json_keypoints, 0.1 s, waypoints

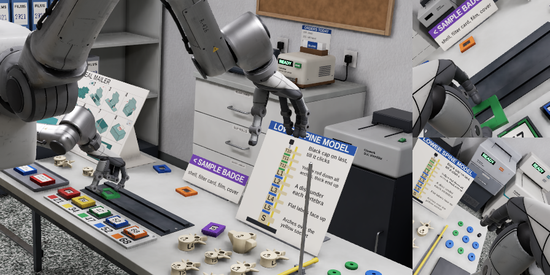R 487 -427 401, 0 0 -100, 100 0 0, 104, tips 9 -10 133, 25 112 135, 7 113 135, -11 113 131. L 502 213 59, -10 -3 -99, -100 -1 10, 24, tips 15 -21 122, 18 -75 124, 7 -48 68, -11 -46 60. Base. Camera -470 -1332 782, 62 73 -29, 77 -64 5
{"right": {"points": [487.0, -427.0, 520.5, 424.8, -426.8, 400.7, 548.5, -426.7, 400.3], "thumb": [8.8, -9.9, 133.1], "index": [24.9, 112.2, 134.9], "middle": [6.5, 112.7, 135.3], "ring": [-11.4, 113.1, 131.3]}, "left": {"points": [513.7, 216.7, 178.8, 480.1, 213.0, 61.6, 524.0, 213.3, 57.3], "thumb": [14.9, -21.5, 122.5], "index": [17.7, -75.3, 123.8], "middle": [6.8, -48.2, 68.0], "ring": [-10.9, -46.3, 60.5]}, "base": [0.0, 0.0, 0.000]}

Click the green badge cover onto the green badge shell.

{"right": {"points": [486.9, -426.5, 520.8, 424.9, -426.3, 400.9, 548.6, -426.2, 400.7]}, "left": {"points": [477.0, 191.9, 167.8, 448.3, 187.5, 50.5, 477.4, 187.9, 47.0], "thumb": [15.9, -33.9, 119.7], "index": [19.4, -62.9, 119.3], "middle": [6.8, -48.4, 68.3], "ring": [-10.9, -46.4, 61.1]}, "base": [-0.1, -0.4, 0.000]}
